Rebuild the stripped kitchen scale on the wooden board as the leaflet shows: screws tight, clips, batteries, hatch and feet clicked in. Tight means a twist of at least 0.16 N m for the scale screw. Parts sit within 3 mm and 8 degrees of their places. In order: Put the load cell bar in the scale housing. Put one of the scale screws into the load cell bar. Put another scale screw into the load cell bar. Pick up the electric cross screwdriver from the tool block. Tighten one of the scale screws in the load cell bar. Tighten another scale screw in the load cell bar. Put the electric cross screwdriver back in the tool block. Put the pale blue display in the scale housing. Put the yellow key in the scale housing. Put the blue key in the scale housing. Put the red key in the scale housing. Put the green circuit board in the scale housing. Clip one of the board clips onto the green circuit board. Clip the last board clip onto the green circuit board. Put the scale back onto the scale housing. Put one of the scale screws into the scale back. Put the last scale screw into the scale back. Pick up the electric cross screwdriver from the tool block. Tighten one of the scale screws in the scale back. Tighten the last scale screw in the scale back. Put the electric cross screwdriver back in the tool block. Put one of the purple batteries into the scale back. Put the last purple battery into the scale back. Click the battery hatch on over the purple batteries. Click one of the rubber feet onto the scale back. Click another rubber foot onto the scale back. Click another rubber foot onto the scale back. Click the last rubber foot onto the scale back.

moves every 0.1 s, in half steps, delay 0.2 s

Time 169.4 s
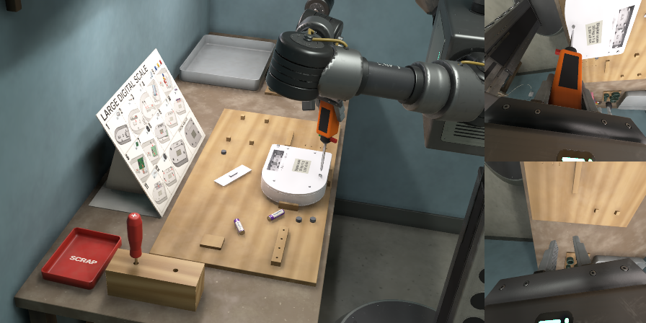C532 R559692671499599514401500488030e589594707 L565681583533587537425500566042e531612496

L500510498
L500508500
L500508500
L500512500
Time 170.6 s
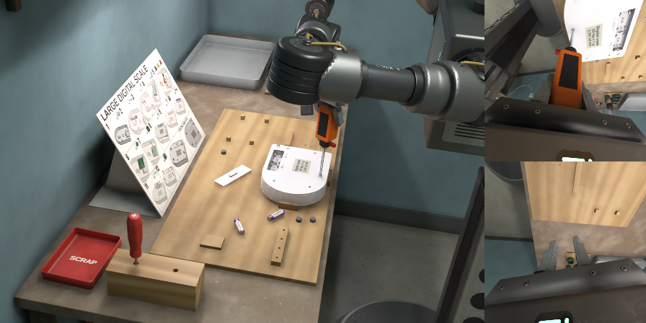C532 R560692671499599514401500488030e589595707 L564684582533587537426500567042e530614496

L500516500
hold
hold
hold
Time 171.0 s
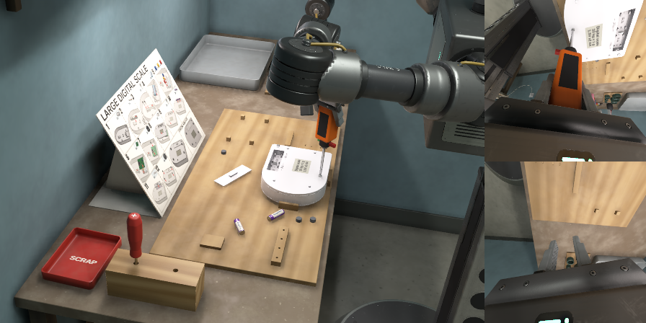C532 R560692671499599514401500488030e589594707 L564684582533587537426500567042e530615496

hold
hold
L500514500
hold
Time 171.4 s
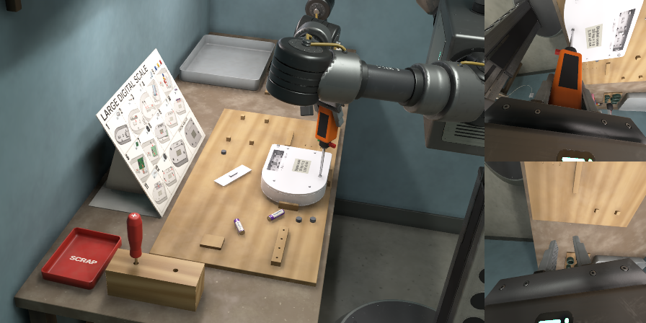C532 R560692671499599514401500488030e589594706 L564684582533587537426500567042e530615496

hold
hold
hold
hold
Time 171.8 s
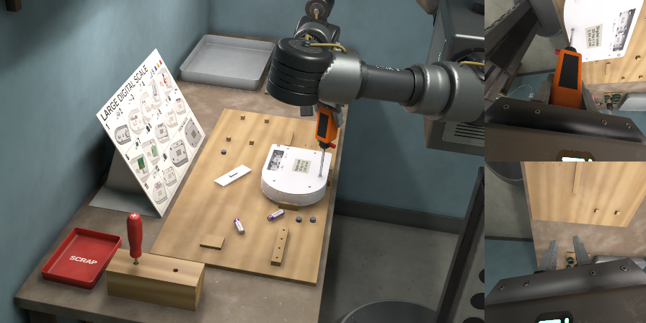C532 R560692671499599514401500488030e589594707 L564684582533587537426500567042e530615496

hold
hold
hold
hold
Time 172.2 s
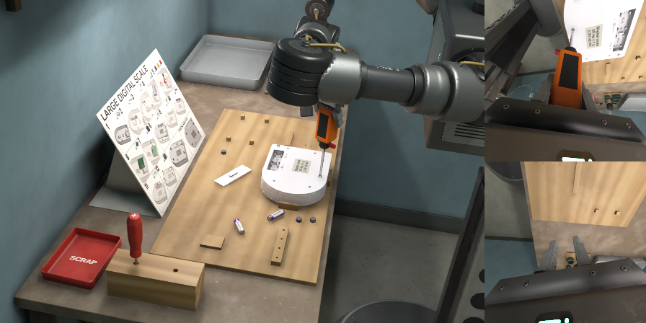C532 R560692671499599514401500488030e589594707 L564685582533587537426500567042e530615496

hold
hold
hold
L502512500
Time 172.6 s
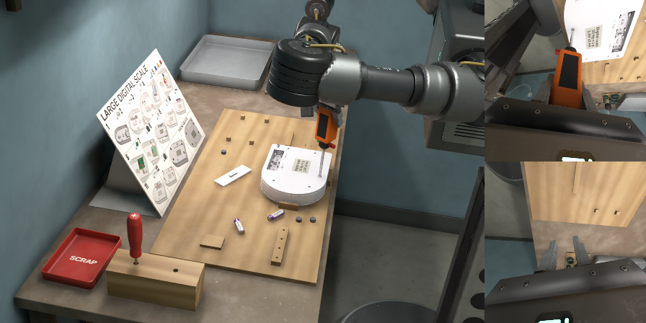C532 R560692671499599514401500488030e589594706 L564685582533587538424500566042e530615495

hold
hold
hold
hold
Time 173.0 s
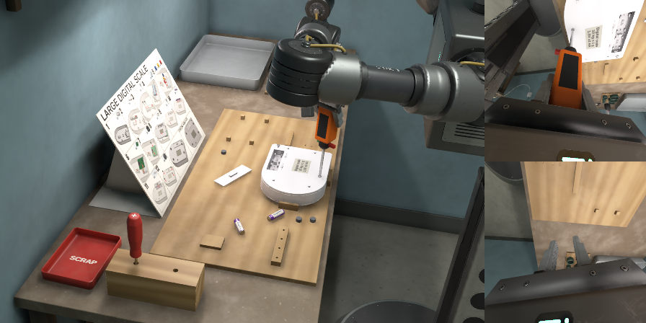C532 R560692671499599514401500488030e589594706 L564685582532587538424500565042e530615495

hold
L502506498
L502500498500502498500
L500500500500490498500
L500498500500478498500e503498490
L500496500500482500500
L502494500500492500500
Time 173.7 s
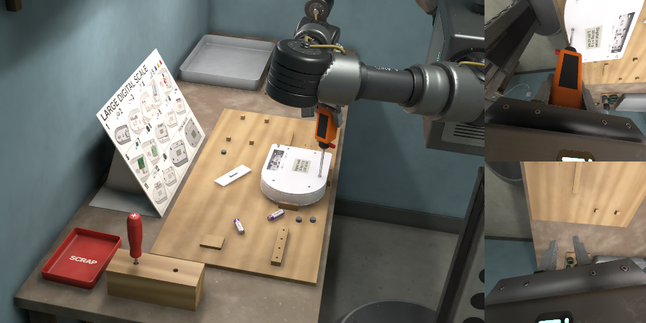C532 R559692671499599514401500488030e589594707 L564685582532587539422500563042e530615495

L502490500
L500488500
L498484500
L499480504
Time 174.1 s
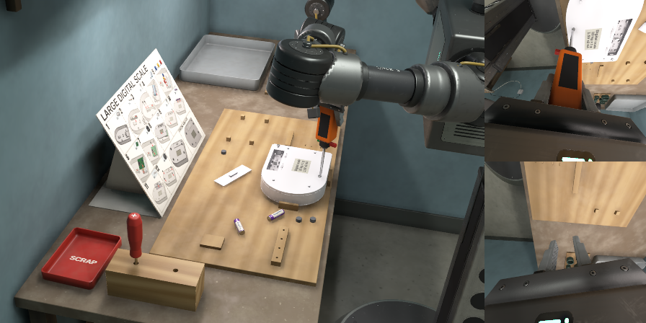C532 R559692671499599514401500488030e589594707 L564684582528587541417500556042e531614494

L485474524500502500500
L466474549500506500500
L447480575500508500500
L435488593500510500500e491484588
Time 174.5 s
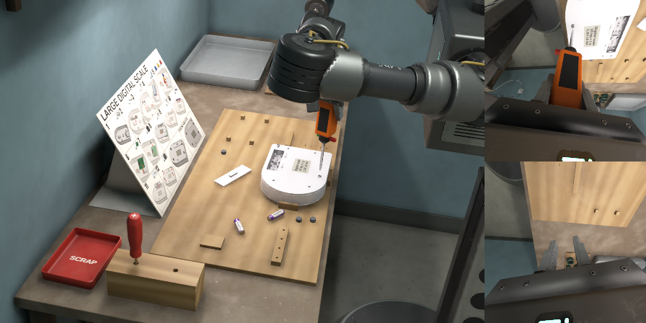C532 R559692671499599514401500488030e589594706 L563681583528587541417500556042e531612495

L433496597500510500500e494488596
L433500595500508502500e498492599
L444506582500506502500e503496592
L454508566500506502500
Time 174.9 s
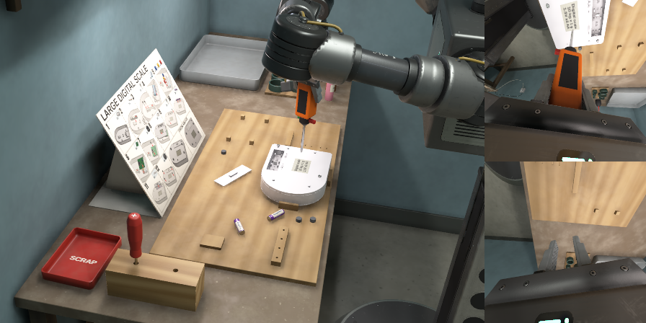C532 R559692671499599514401500488030e589594706 L550677602532586539422501563042e529609512

L467510544
L479508527500502502500
L491508511
L498508502
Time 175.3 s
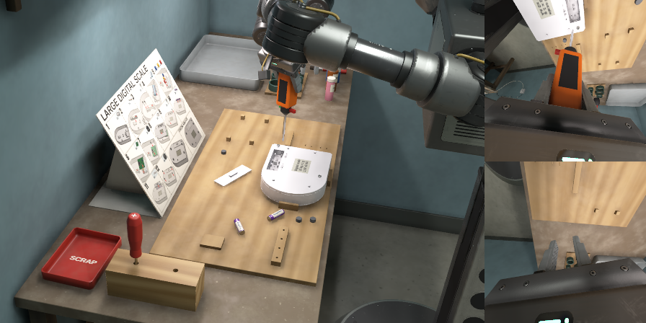C532 R559692671499599514401500488030e589594706 L540679617534587537425501566042e530609529

hold
hold
hold
L500498500
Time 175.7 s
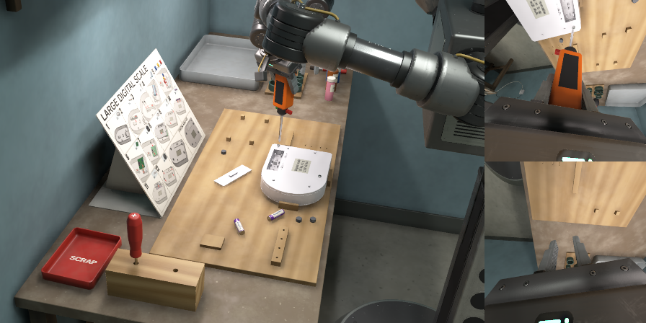C532 R559692671499599514401500488030e589594706 L539681618533587537425500566042e530610531

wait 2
L500502498502500500500
L498506496
L498510496
L498510498
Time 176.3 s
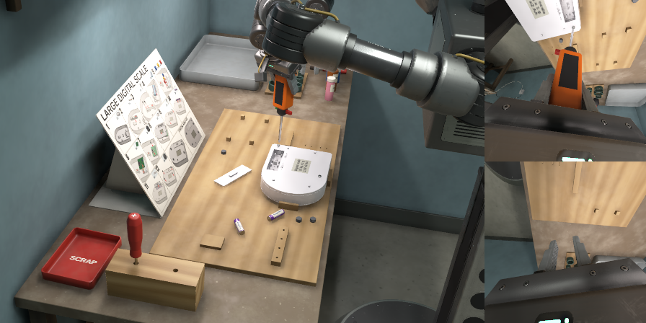C532 R559692671499599514401500488030e589594707 L539681618533587537425500566042e530610531

L500510500
L502508500
L502508500
L500510500
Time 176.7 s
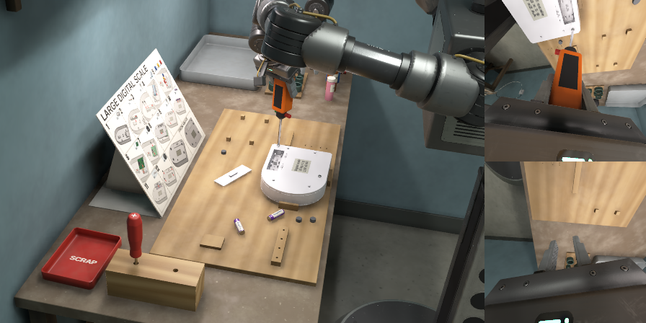C532 R559692671499599514401500488030e589594707 L539684618533586538425500566042e530612530

L500512500
hold
hold
hold
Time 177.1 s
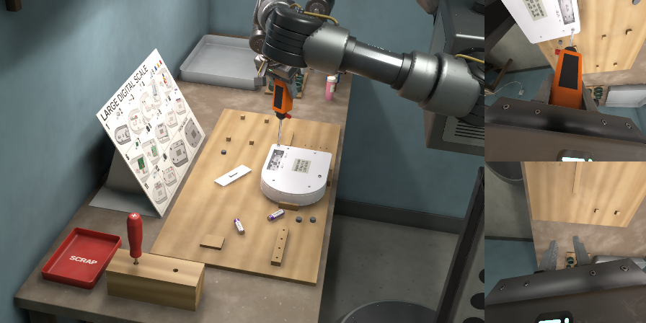C532 R560692671499599514401500488030e589594707 L539684618533587538425500566042e530612531

L500514500
hold
hold
L500514500
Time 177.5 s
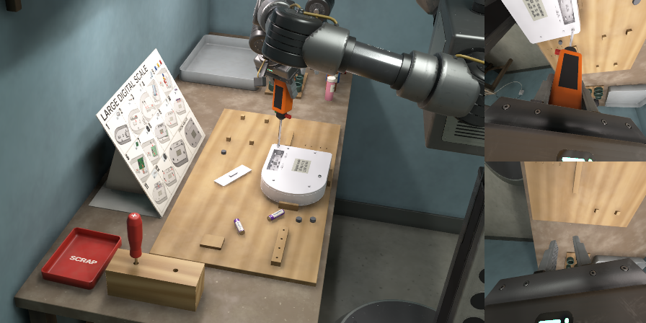C532 R560692671499599514401500488030e589594707 L539684618533587538425500566042e530612531

hold
L500514500
hold
L500514500
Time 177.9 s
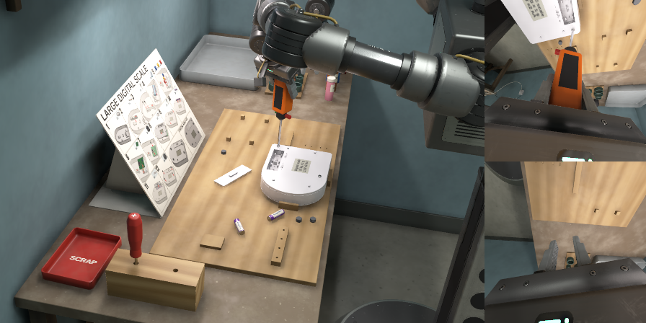C532 R560692671499599514401500488030e589594707 L539684618533587538425500566042e529612531

hold
L500514500
hold
hold
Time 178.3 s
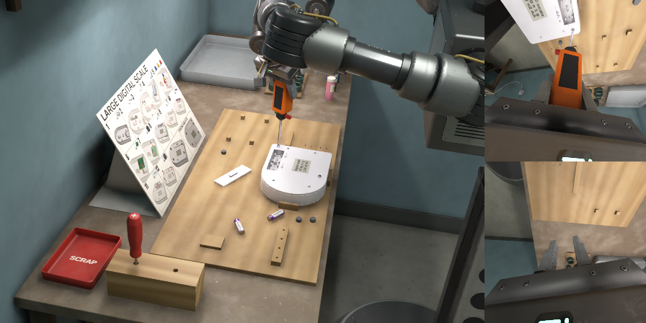C532 R560692671499599514401500488030e589594707 L539684618533587538425500566042e529613531

hold
hold
hold
hold
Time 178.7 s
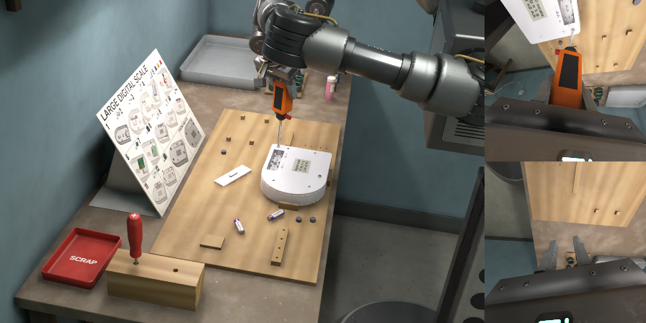C532 R560692671499599514401500488030e589594706 L539685618533587538425500566042e529613531

hold
hold
hold
hold
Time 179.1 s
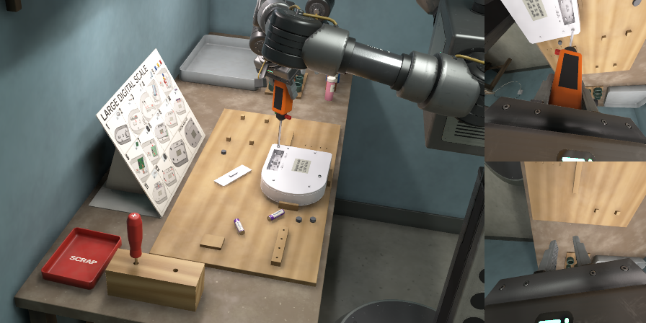C532 R560692671499599514401500488030e589594706 L539685618533586538424500565042e529613530

L500512500500506500500
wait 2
L500506498
L500502500500504500500
L500500500500492500500
L498498500500480500500
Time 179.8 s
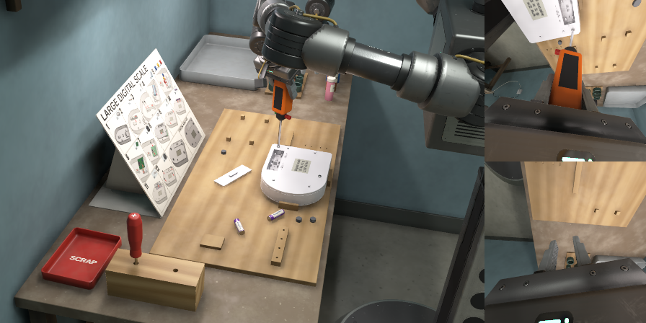C532 R560692671499599514401500488030e589594706 L539685618533586538424500565042e529613530

L498498500500482500500
L500496500500492500500
L502490500
L502482500
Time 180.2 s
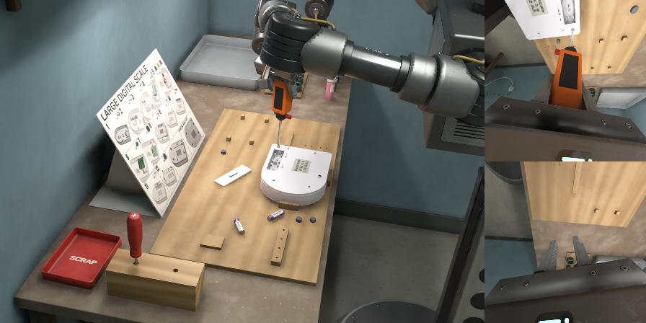C532 R559692671499599514401500488030e589594707 L538685618529586541418500557042e529614528

L500464500
L498450496500498500500
L489452475500488500500
L477468448500478500500e500480436
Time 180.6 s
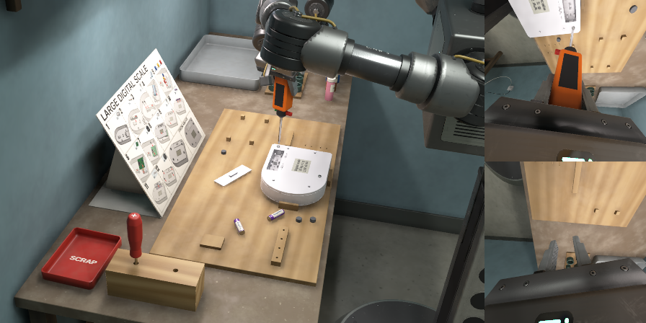C532 R559692671499599514401500488030e589594707 L538682618529586541418500557042e529612528

L462480422502468500500
L454488405500462500500
L451492397500458500500
L451492399500458500500
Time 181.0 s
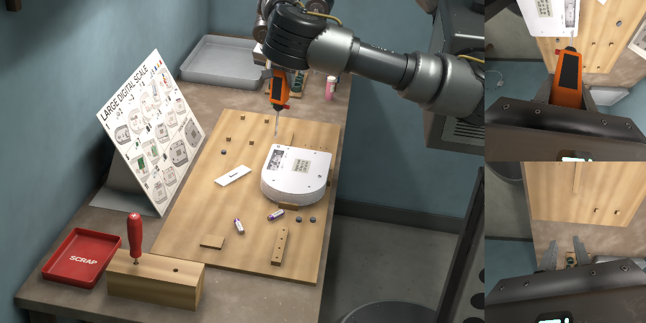C532 R560692671499599514401500488030e589594707 L534674609522586545410500544042e529608515

L451492401500458500500e522502399
L451494401500458500500e527502406
L449498399500456500500e531504407
L449500397500458500500e534506415
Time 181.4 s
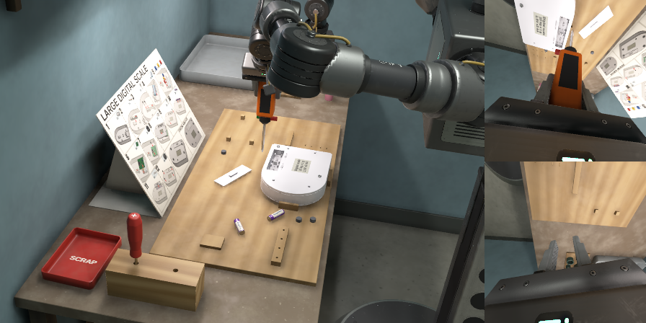C532 R559692671499599514401500488030e589594707 L523672588507586550401500514042e532610492

L449500396498456500500e536506417
L451500395498456500500e537508425
L453502397500458500500e540510429
L451504397500458500500e540510435
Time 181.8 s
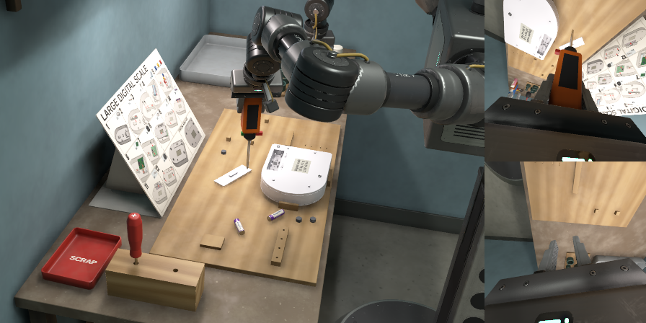C532 R559692671499599514401500488030e589594707 L512672566491586550402500482042e539611474

L451504397500456500500e538512445
L451504397498456500500e538508447
L453504397498458500500
L451504395500458502500
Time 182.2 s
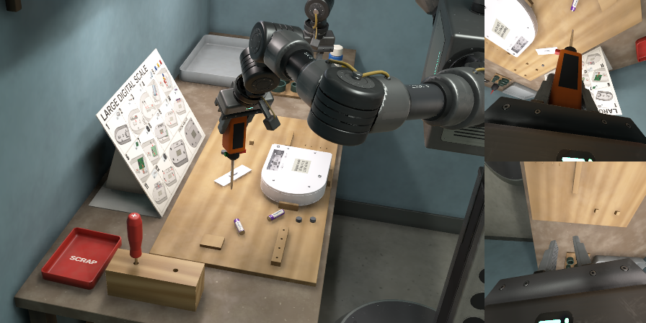C532 R559692671499599514401500488030e589594707 L503673547478586545410500456042e547614460

L453506395500458502500
L453506395498456500500
L453506397498456500500
L453508397500458500500e522504479
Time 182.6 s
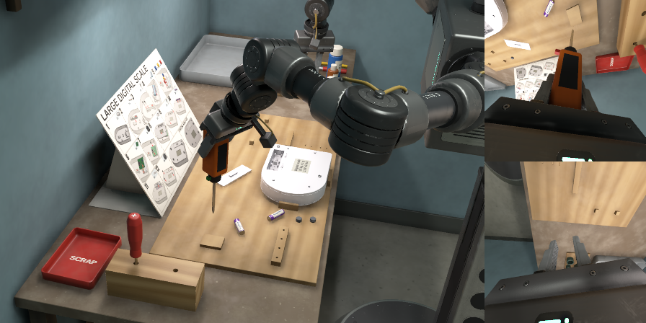C532 R559692671499599514401500488030e589594707 L491675522463586535431500428042e555616450

L455508395500458500500e518500484
L457508400500458500500
L463508414498464502500
L472506433498472502500
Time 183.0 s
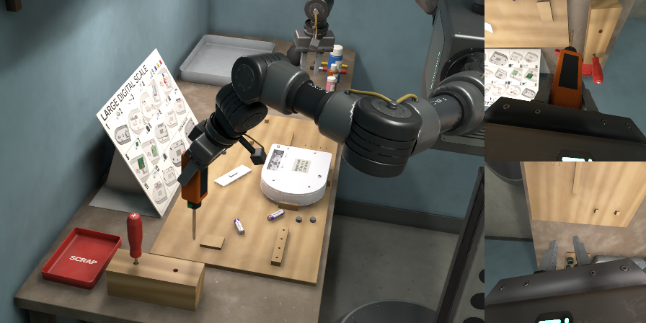C532 R559692671499599514401500488030e589594707 L481677500455587522457500410042e559618446

L480502456498482500500
L489500475500490500500
L495502491500494500500
L500506498
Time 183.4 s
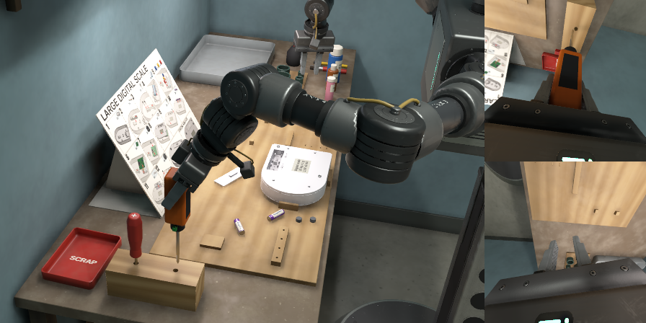C532 R559692671499599514401500488030e589594707 L474679484451586511477499403042e560619445

hold
hold
hold
hold
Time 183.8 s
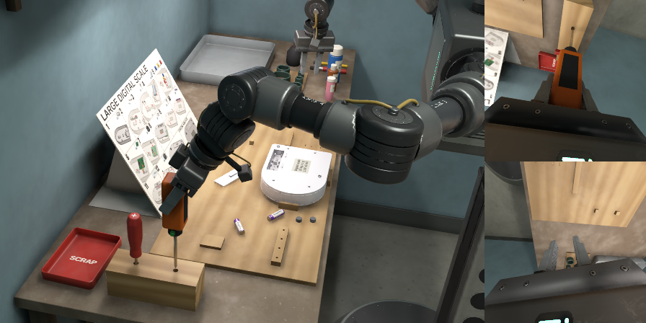C532 R559692671499599514401500488030e589594707 L473680483451586510479499402042e559620445

hold
hold
L502496502
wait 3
L500502500
L500508500
L502514500
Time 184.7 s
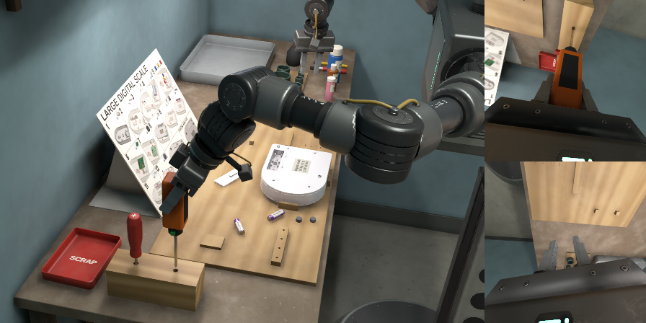C532 R559692671499599514401500488030e589594706 L474680483451586510479499402042e560620445

L502520502
L502534502
L502544500
L502548500500500502500
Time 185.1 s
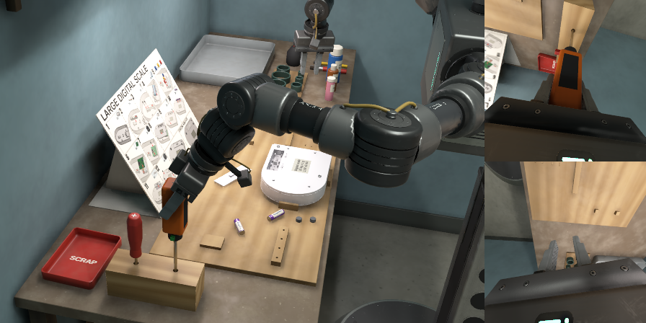C532 R559692671499599514401500488030e589594706 L473683483451586510479499402042e559621445

L502548500
L502540500e498510500
L500528500
L500512502
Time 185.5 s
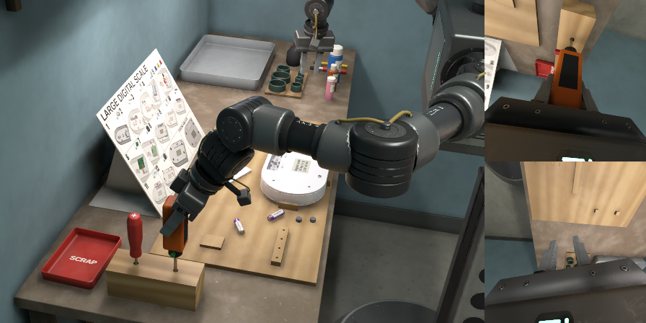C532 R559692671499599514401500488030e589594707 L474694483450586509479499402042e559626444

hold
hold
hold
L502498500500500500522
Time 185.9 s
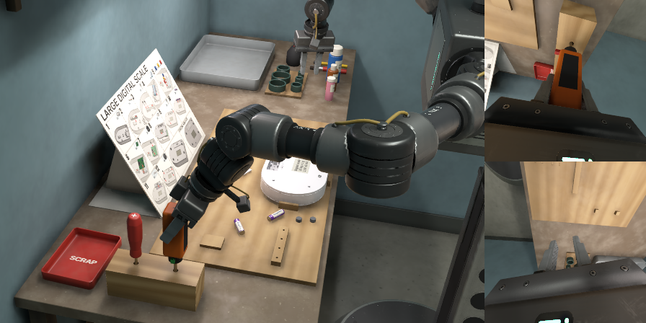C532 R559692671499599514401500488030e589594707 L473698483450586509479499402042e559626445

hold
hold
hold
L500502500
hold
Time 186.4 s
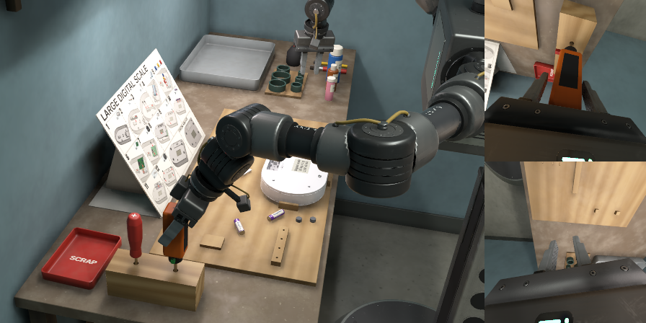C532 R560692671499599514401500488030e589594707 L474698483450586509479499402064e559626445

hold
hold
L508486499
L520462496
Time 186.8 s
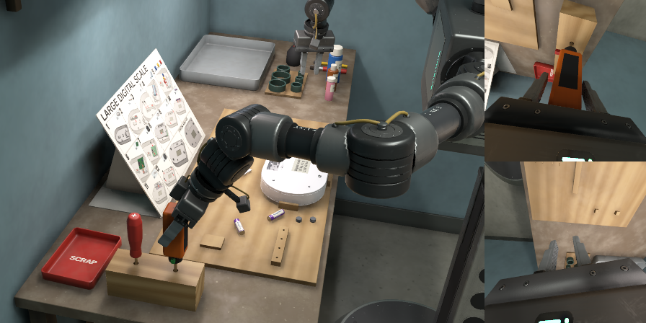C532 R559692671499599514401500488030e589594707 L473698483450586509479499402064e559626445

L530444494
L532438494
L532438494
L532440496
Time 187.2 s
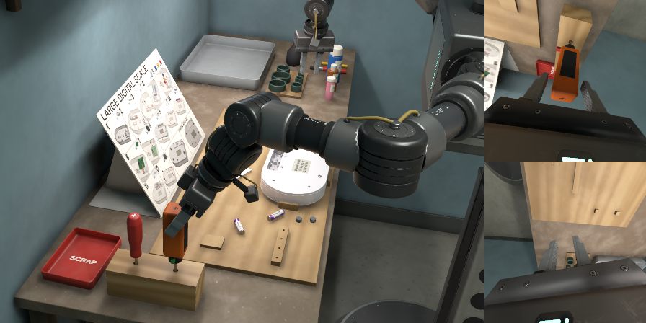C532 R559692671499599514401500488030e589594707 L478690483450586509479499402064e562624442

L524452497
L512476499
hold
hold
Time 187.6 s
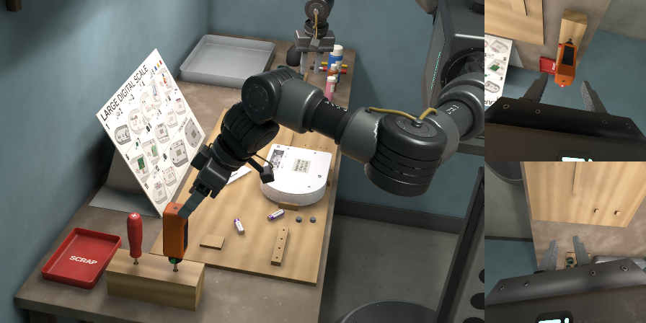C532 R560692671499599514401500488030e589594706 L483678482450586509479499402064e566621439

hold
L500500500
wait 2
L500500498
hold
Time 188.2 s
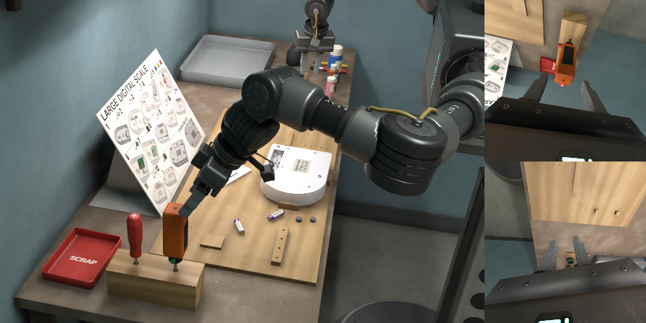C532 R560692671499599514401500488030e589594707 L483678482450586509479499402064e566621439

hold
L500500500
hold
L502500504500502500460
L511498523499512494460
L520496546497524488462
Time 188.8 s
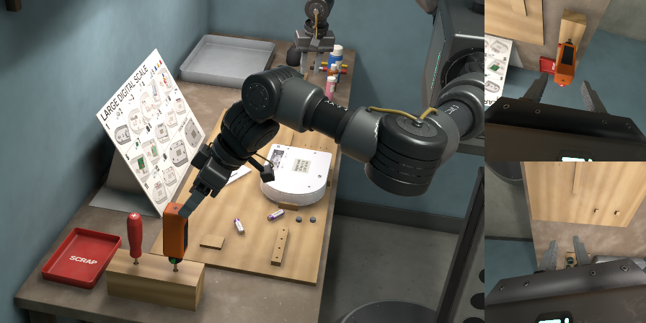C532 R560692671499599514401500488030e589594707 L483679481450586509479499402064e567621439

L529498569494534485500e471478526
L536508580494540481500e462476535
L539536588491544479500
L539566586489544479500
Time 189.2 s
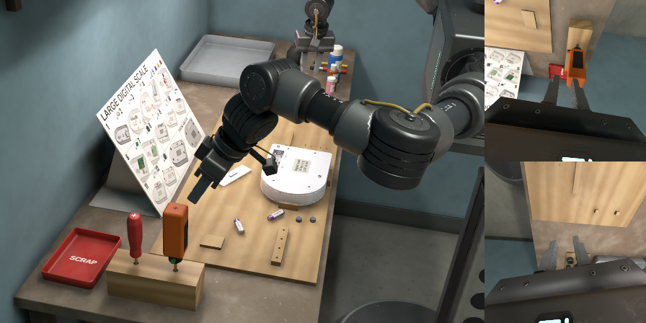C532 R560692671499599514401500488030e589594706 L487678490458590514465499406021e563619442

L541588584487546479500
L538594582486546482500
L541598584484546484500e438524570
L540598582484544486500e439528578
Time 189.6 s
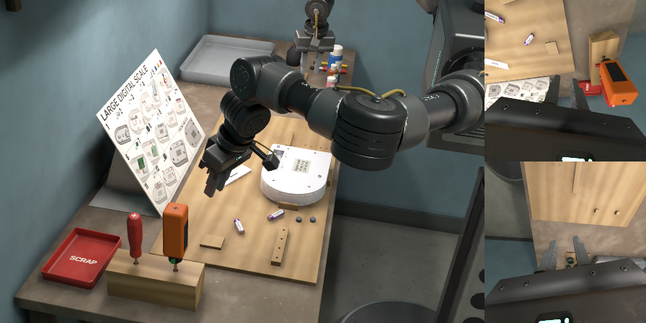C532 R560692671499599514401500488030e589594706 L495690508477596518436499423021e552619452

L538598582484544486500e439530590
L536596576482542488500
L530586565485536492500
L525572551487530494500
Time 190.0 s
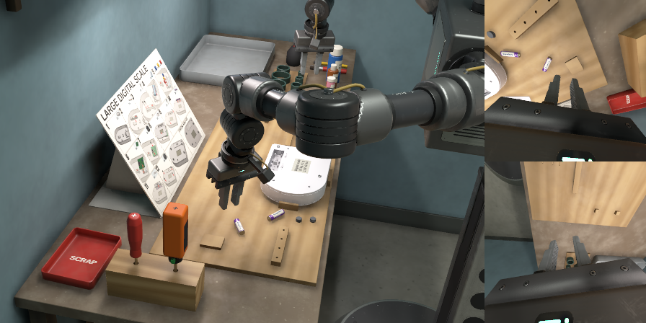C532 R560692671499599514401500488030e589594706 L504711525493599510415500448021e539625469

L519548536491520495500
L511530523494512499500
L503516510
L502512502500502500500
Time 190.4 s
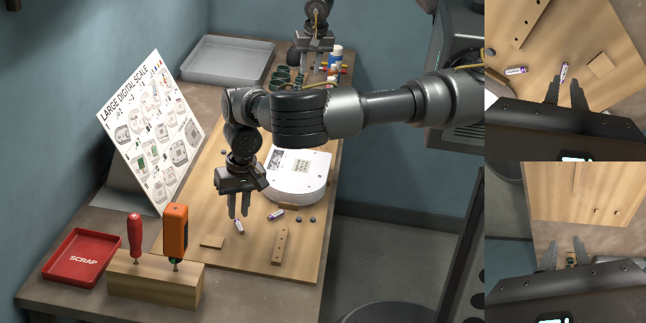C532 R559692671499599514401500488030e589594706 L509727537500600501405501468021e532632485

hold
hold
hold
hold
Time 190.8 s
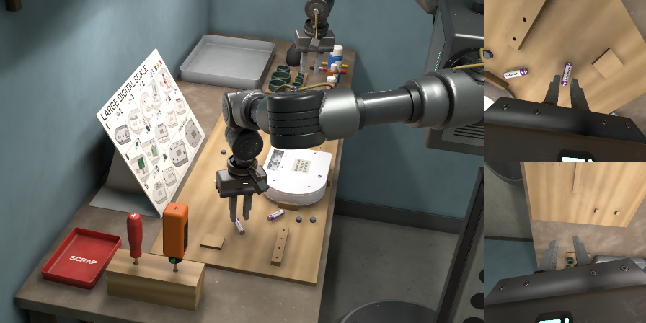C532 R559692671499599514401500488030e589594706 L510730538500600500404500471021e531634488

L500500500
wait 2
L501510496
L503520492500502500500
L503524492
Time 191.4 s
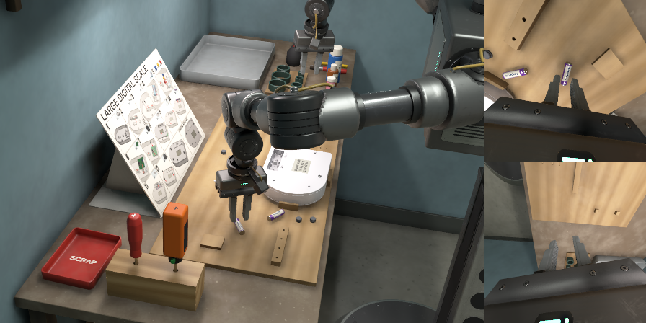C532 R559692671499599514401500488030e589594707 L509730538500600500404500471021e531634487

L500520496
L500512500
hold
hold
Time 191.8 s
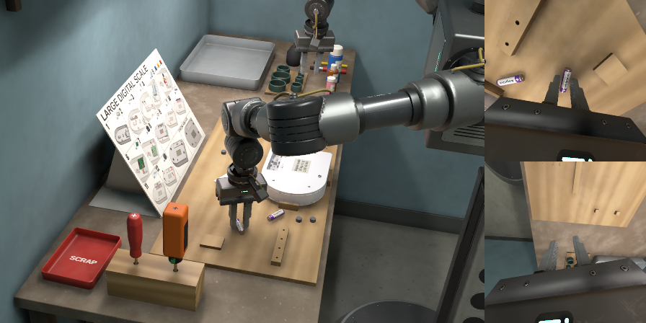C532 R559692671499599514401500488030e589594707 L510734536500600500404500471021e531637487

L500500500500500500479
hold
hold
hold
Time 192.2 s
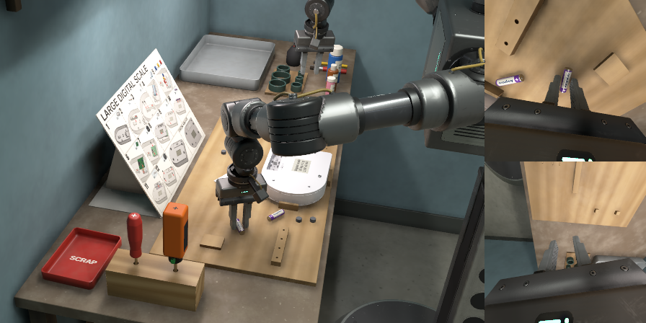C532 R560692671499599514401500488030e589594707 L510734537500600500404500471020e531637487

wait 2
L502474500
L502450504
L509448523500506500500
L520458548498514500500e488470536
